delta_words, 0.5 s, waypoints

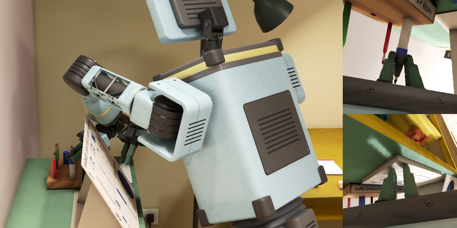R -148 735 1860, -31 76 -58, 88 1 -47, 13. L -306 661 1691, -63 41 -66, 72 0 -70, 18. Base. Camera 762, 1 29 96, 100 -3 0

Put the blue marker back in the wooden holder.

R right 2 down 11 away 1 tipaway 1 tipright 1 open 1 L left 1 away 1 open 22 B500500500
